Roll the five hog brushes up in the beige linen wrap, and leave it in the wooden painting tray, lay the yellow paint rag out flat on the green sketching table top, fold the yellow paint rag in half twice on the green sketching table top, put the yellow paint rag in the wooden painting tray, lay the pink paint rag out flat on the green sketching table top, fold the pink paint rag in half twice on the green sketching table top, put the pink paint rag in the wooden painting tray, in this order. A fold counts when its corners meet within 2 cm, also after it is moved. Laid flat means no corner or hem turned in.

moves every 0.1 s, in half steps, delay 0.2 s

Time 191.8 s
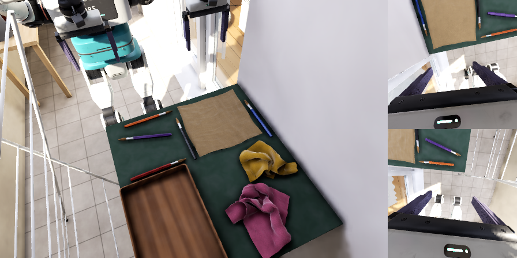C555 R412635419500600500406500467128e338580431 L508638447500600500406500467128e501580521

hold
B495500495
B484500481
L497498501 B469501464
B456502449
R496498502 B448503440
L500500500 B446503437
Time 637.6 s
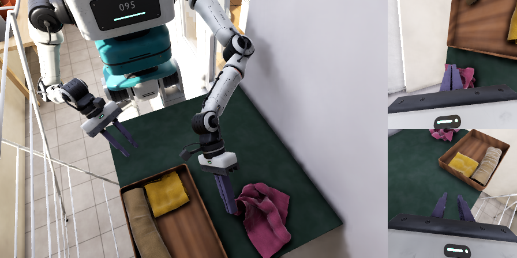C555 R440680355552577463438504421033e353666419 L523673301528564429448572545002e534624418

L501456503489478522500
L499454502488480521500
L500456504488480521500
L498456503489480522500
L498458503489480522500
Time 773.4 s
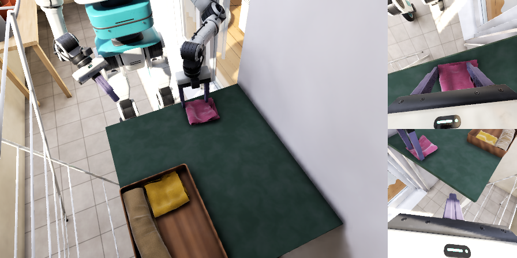C555 R416680416552577463438505422000e343671489 L496694422502600500597498525091e517636493

L503504502500500500503
hold
L501504503500500500503
hold
hold
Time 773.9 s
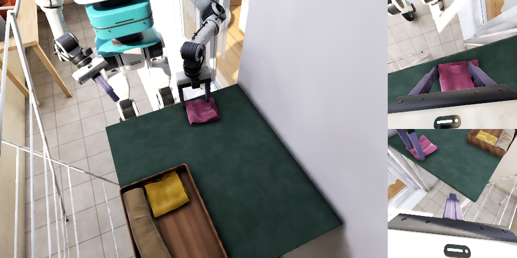C555 R416680416552577463438505422000e343671489 L496694423503600500597497525097e518636493

L501504503502500501500
hold
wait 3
L500492500
L500482500
L500474500
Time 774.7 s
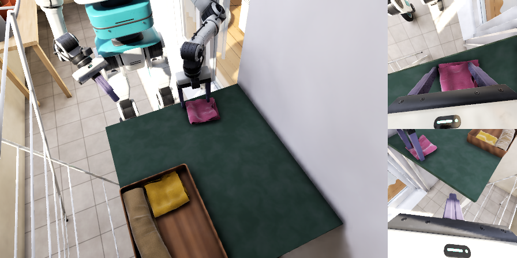C555 R416680416552577463438505422000e343671489 L496695423503600501597497525100e518636493

L502474501500498500480
L514476499499498502500
L528480500498498503460
L538484502496496502500
L542490504496496502460
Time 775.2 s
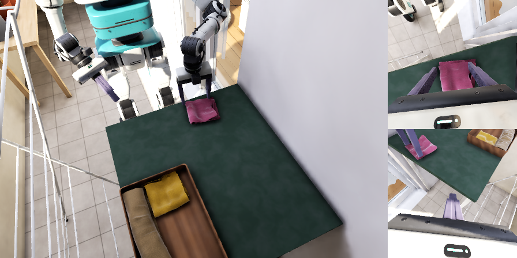C555 R416680416552577463438505422000e343671489 L498689423503600501597497526100e519634493

L533494503498498503500
L521498503
L514500504500500500465
L514500504500500500476
L511500504499500502500
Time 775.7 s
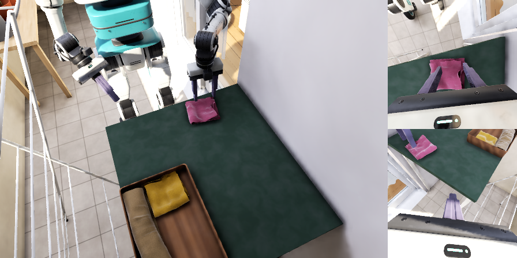C555 R416680416552577463438505422000e343671489 L507686424500600498596501528060e523632497

L508500502
hold
hold
hold
hold
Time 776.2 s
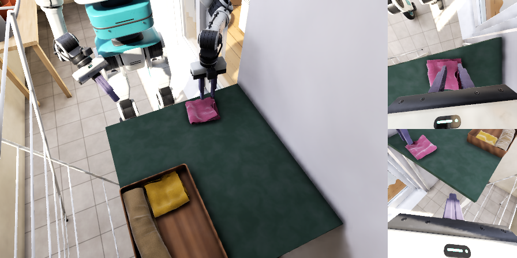C555 R416680416552577463438505422000e343671489 L509686424499600498596502528036e525632498

hold
L504504505500502500496
L507510509501504503492
L509512512501504503500
L509512512501504503489
L507512509501504503500
L505514508499504502500
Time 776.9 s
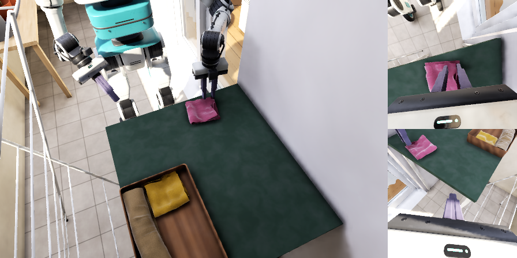C555 R416680416552577463438505422000e343671489 L511688426498600498597503526024e526632500

L501514505
L501514503
L500514500
L500514500
L499510502
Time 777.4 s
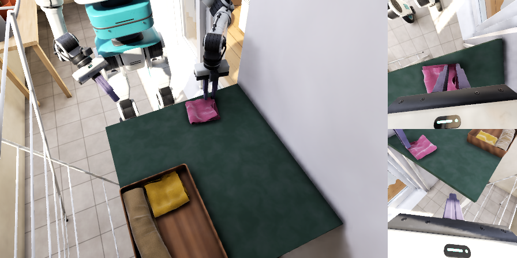C555 R416680416552577463438505422000e343671489 L512692428497600498597504524024e526634503

L499508502
hold
hold
L498500499502500501497
hold
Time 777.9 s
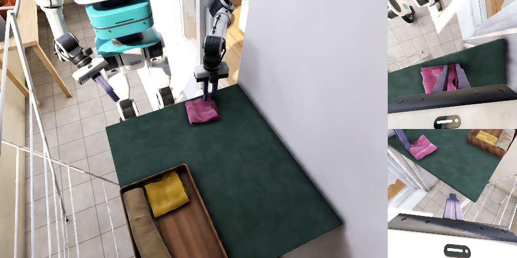C555 R416680416552577463438505422000e343671489 L511694428497600498597504524024e526634503

hold
hold
hold
hold
L500500500498500499497
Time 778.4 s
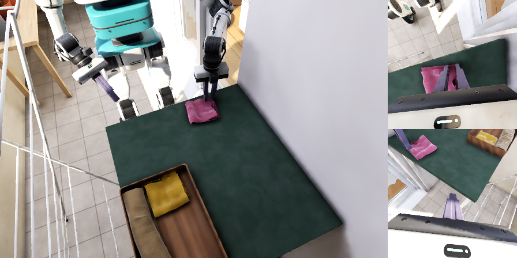C555 R416680416552577463438505422000e343671489 L511694428496600499597504524021e526634502

hold
L497500501500500500497
L496500500
L494500499500500500497
hold
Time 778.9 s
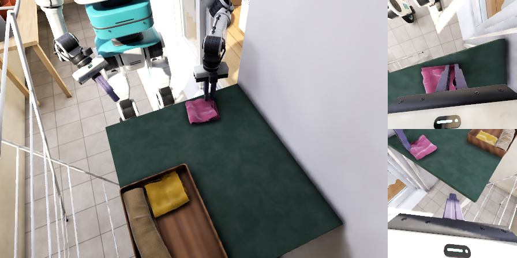C555 R416680416552577463438505422000e343671489 L511694428497600498597504524015e526634503

L497500498500500500496
L497500498
L494500499500500500495
hold
L496500500
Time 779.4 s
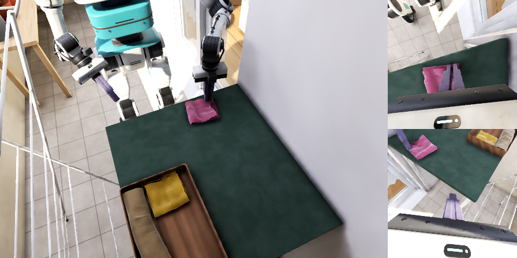C555 R416680416552577463438505422000e343671489 L510693427497600498597504524002e526635502

hold
hold
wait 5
L502494501501500503500
L504488500499500506500
L504486500497500505500
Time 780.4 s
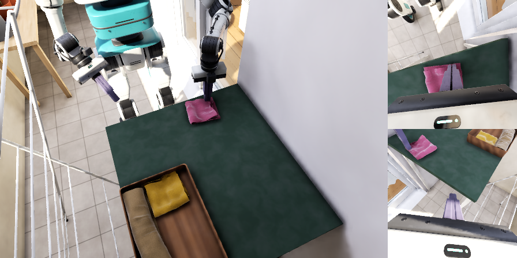C555 R416680416552577463438505422000e343671489 L509693427497600498597504524002e525635502

L504486500497500505500
L504486500497500505500
L506486501497500505500
L507488504499500506500
L506490501499500506500
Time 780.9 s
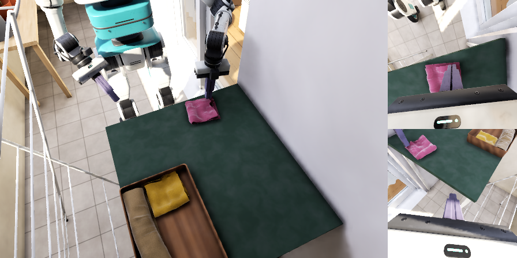C555 R416680416552577463438505422000e343671489 L510689427491600495597510523002e527634504

L507494500497500505500
L506496501497500505500
L505502503
L508506502498500503500
L509510501
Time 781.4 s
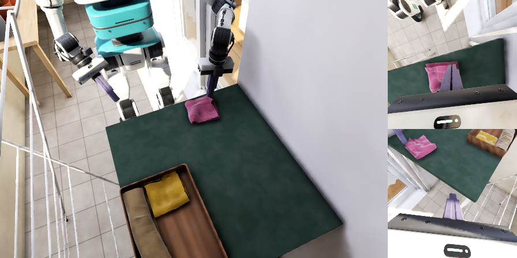C555 R416680416552577463438505422000e343671489 L512687428486599493596515523002e529633506

L507512500499500502500
L503512499
L502512501
L502510501
L503510499
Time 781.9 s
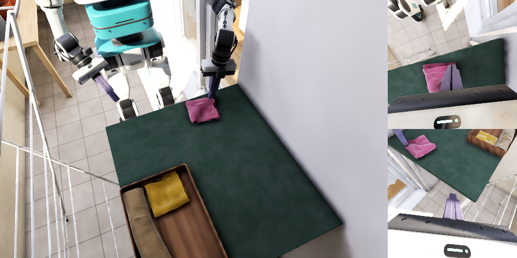C555 R416680416552577463438505422000e343671489 L514690428485599492596517523002e529634507

L501508498
L500506500
hold
hold
hold
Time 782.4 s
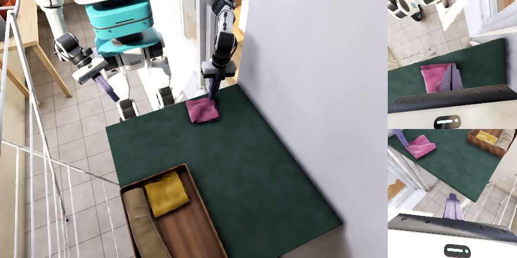C555 R416680416552577463438505422000e343671489 L514692428485599493596517523002e529634508

L501502498502500497500
L501504498504500493500
L500504500504500493500
L502504501502500492510
L502502501502500492506
L500500500503500495508
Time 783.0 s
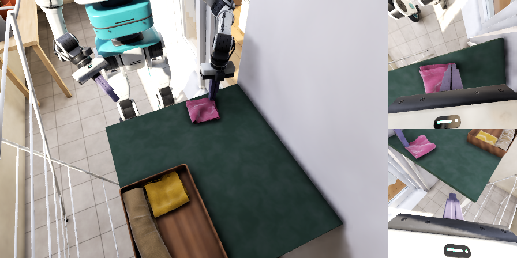C555 R416680416552577463438505422000e343671489 L514693428488599495596513523002e528634506

L500500500502500497500
L502500501502500497508
L502500501500500496500
L503502499500500496500
L504502500502500497500
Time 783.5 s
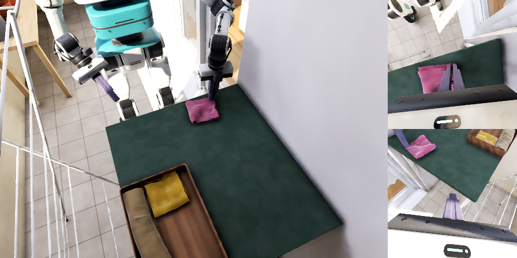C555 R416680416552577463438505422000e343671489 L514693428494600497597507523013e527634505

L506500501502500497500
L508500502503500495500
L510500503
L508502502502500497500
L509502501500500496500
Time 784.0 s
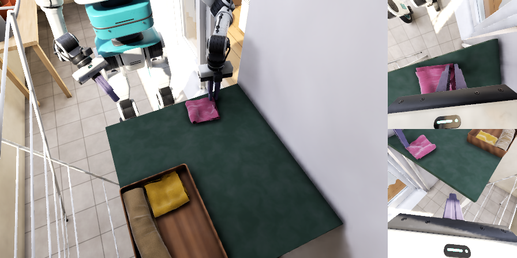C555 R416680416552577463438505422000e343671489 L516693429498600498597503523014e527633504

L506502501
hold
L502504501
hold
hold
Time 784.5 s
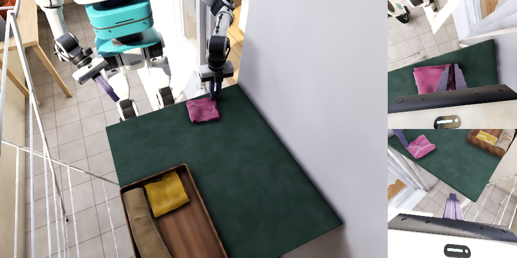C555 R416680416552577463438505422000e343671489 L518694429500600499597500523014e527633504

L502502501
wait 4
L500496500
L500488500
L499480497
L496474495500498500500
L489474491500492500500
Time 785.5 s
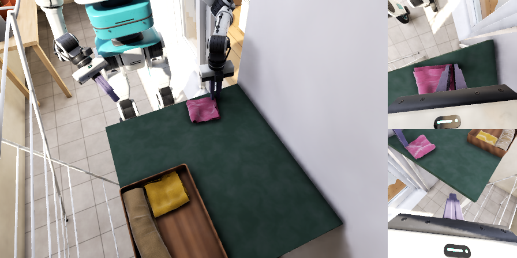C555 R416680416552577463438505422000e343671489 L518693429500600499597500523014e528633504

L482476487498484499500
L472478481497480498500
L465478477496480500500
L468478476496480500500
L475482480497482498500
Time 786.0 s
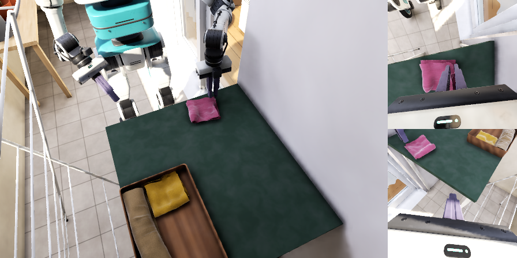C555 R416680416552577463438505422000e343671489 L514686426501600498594500533014e526632501

L483492490498490499500
L493498496
hold
hold
L508508507501508503504
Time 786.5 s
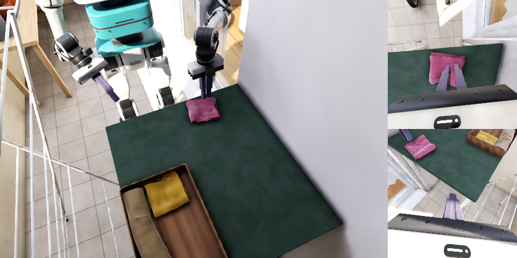C555 R416680416552577463438505422000e343671489 L508683422502600495590500545014e524632497

L516514512502518504507
L520518514502524504500
L519520516502524504510
L517522515502522504500
L512520512502522504500
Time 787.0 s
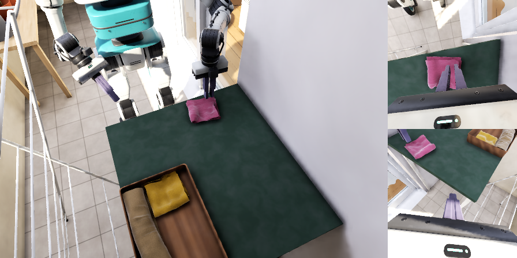C555 R416680416552577463438505422000e343671489 L511685424499600496594502534014e525632499

L508520507
L504518505500504500500
L502518504
L502518504
L501514503
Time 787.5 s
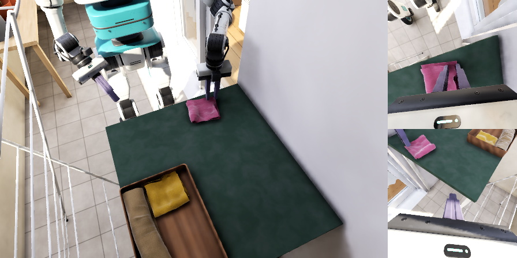C555 R416680416552577463438505422000e343671489 L514691427497600498598504520024e527632502

L502508501
hold
L500502500
L500500500500500500497
hold
L498500499
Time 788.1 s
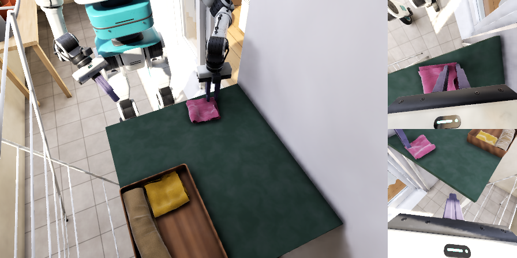C555 R416680416552577463438505422000e343671489 L514694427497600498598504520024e527633503

hold
hold
hold
L500500500500500500497
hold
L497500501500500500497
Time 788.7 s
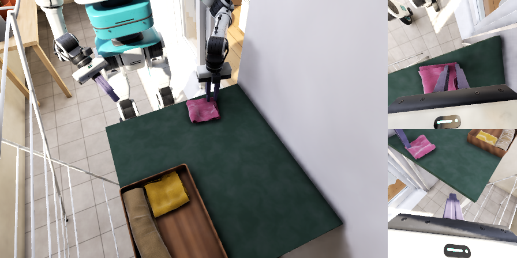C555 R416680416552577463438505422000e343671489 L514694427497600498598503520021e526634503

L496500500
L496500500500500500497
L496500500
L496500500500500500496
L496500500
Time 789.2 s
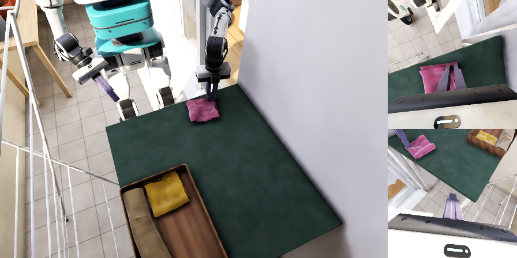C555 R416680416552577463438505422000e343671489 L513694427497600498598503520012e526634503

L494500499500500500495
hold
L497498498
hold
hold
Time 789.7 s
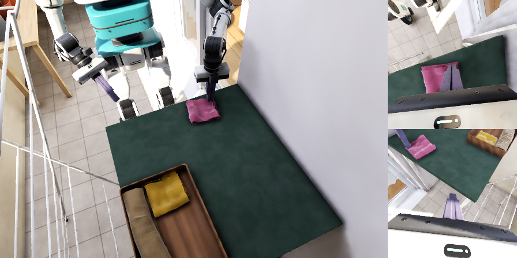C555 R416680416552577463438505422000e343671489 L512694427497600498598503520002e526634502

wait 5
L502496501
L502490504499500502500
L504486505
L504486505499500502500
L504486505499500502500
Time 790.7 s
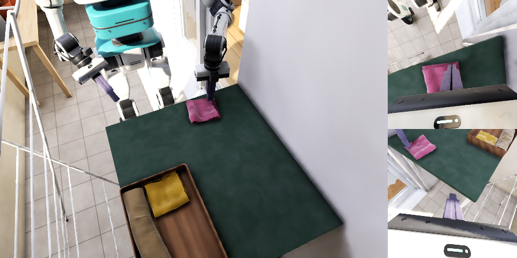C555 R416680416552577463438505422000e343671489 L512692427496600498598504520002e526633502

L506486506499500502500
L507488509501500503500
L507492509501500503500
L508500507
L508506507
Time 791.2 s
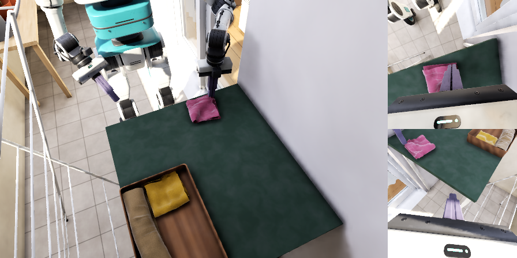C555 R416680416552577463438505422000e343671489 L514688429494600497598506520002e528632504

L506510506
L504512505
L502514504
L502514501
L500512500
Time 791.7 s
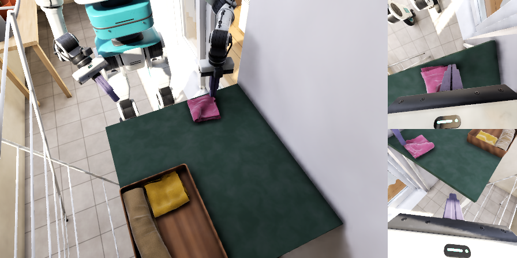C555 R416680416552577463438505422000e343671489 L515690431494600497598507520002e529633506

L500510500
L500506500
hold
hold
L501502498500500496500
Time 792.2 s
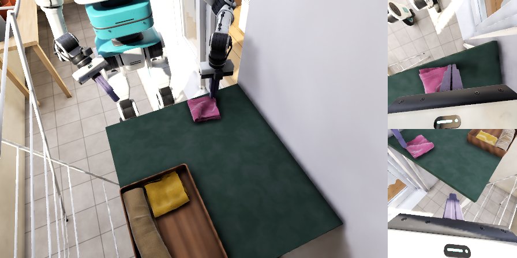C555 R416680416552577463438505422000e343671489 L515693431494600497598507520002e529633507

L503502499501500494510
L502500501501500494506
L500500500502500497508
L500502500
L502502501501500498512
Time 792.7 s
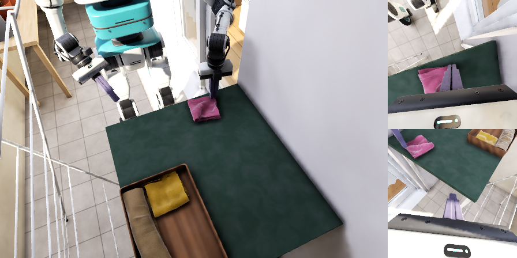C555 R416680416552577463438505422000e343671489 L516693431497600498598503520002e528633506

hold
L502500501
L504500500
L506500501501500498500
L509500501
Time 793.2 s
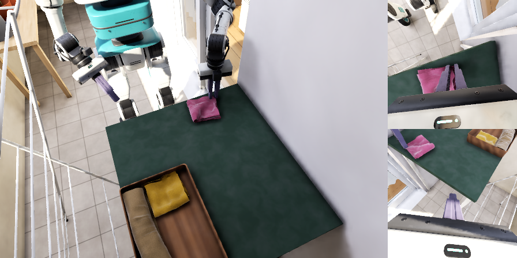C555 R416680416552577463438505422000e343671489 L516694431499600499598502520014e528633506

L511500502501500498500
L510500503
L508500502
L503502502
L500502500
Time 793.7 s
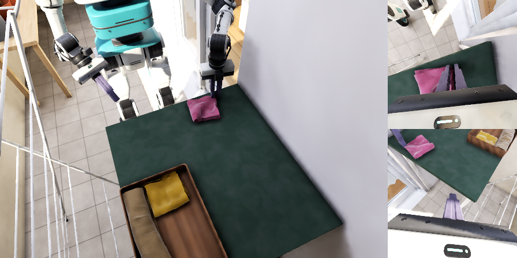C555 R416680416552577463438505422000e343671489 L518694431500600499598500520014e529633506

L500504500
L500504500
hold
L500502500501500498500
hold
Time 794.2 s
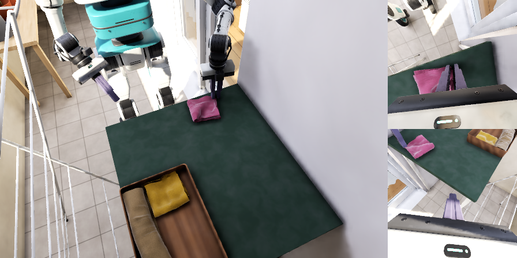C555 R416680416552577463438505422000e343671489 L519694431500600499598500520014e529633506

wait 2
L500500500
L500496500
L500488500
L499480497
L498474496498498499500
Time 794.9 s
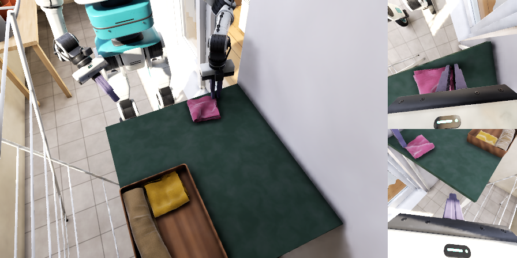C555 R416680416552577463438505422000e343671489 L519694431500600500598500520014e529633506

L490474489497488501500
L482474483497476501500
L468476472497472501500
L459476467497472498500
L460478469497472498500
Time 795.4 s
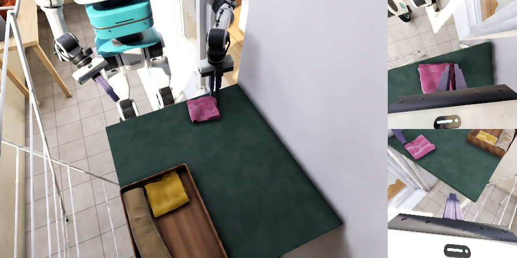C555 R416680416552577463438505422000e343671489 L516687429500600498596500529014e528632504

L467482473496472500500
L481490484497482501500
L494496494
hold
L500500500
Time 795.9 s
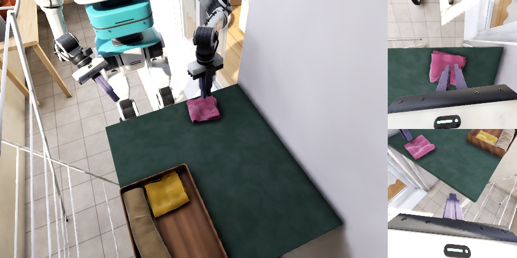C555 R416680416552577463438505422000e343671489 L507682422502600495586501551014e523632496

L502502501500504500504
L508508507502514501500
L514516515502522504507
L520520521502528504500
L521522524502530504503
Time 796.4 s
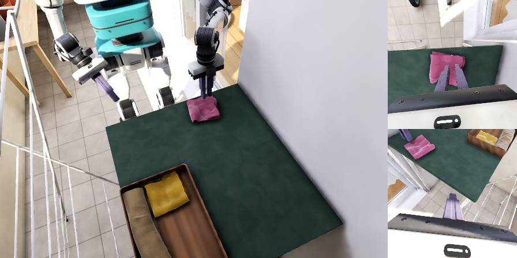C555 R416680416552577463438505422000e343671489 L508683423501600496589501545021e524632497

L518522520502528504500
L514522515502526504500
L507520511501516503500
L502518508500506500500
L501518505
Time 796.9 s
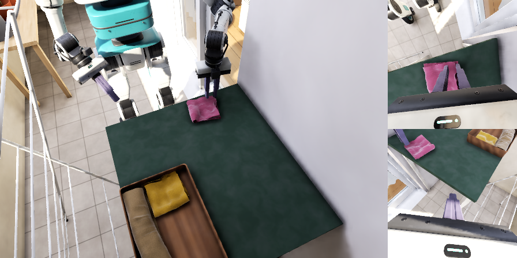C555 R416680416552577463438505422000e343671489 L513689428497600498598504521024e527632502

L502518504
L502514504
L501508503
hold
hold
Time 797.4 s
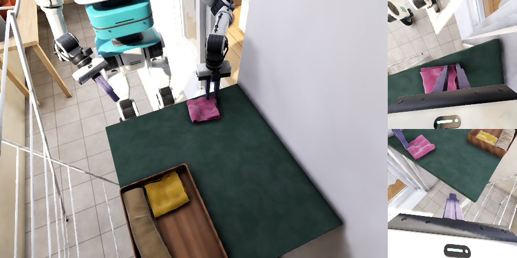C555 R416680416552577463438505422000e343671489 L514694429497600498598503520024e528633504

L500500500500500500497
hold
hold
L498500499
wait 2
L500500500500500500497
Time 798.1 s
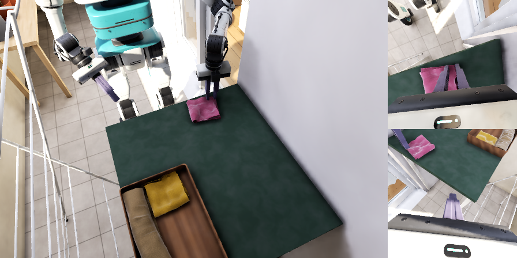C555 R416680416552577463438505422000e343671489 L513694429497600498598503520021e527634505

hold
L497500501500500500497
L496500500
L496500500500500500497
L496500500
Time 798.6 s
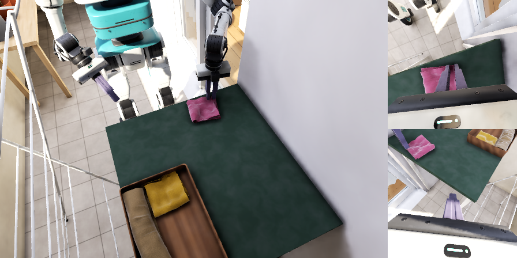C555 R416680416552577463438505422000e343671489 L513694429497600498598503520015e527634504

L496500500500500500496
L497500498
L497500498500500500495
L496500500
L496500500
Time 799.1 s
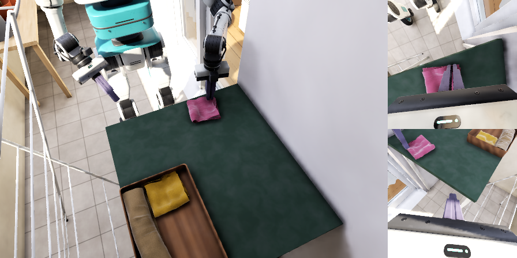C555 R416680416552577463438505422000e343671489 L512694429497600498598503520002e527634504

hold
hold
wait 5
L503494499
L504488500499500502500
L507486500
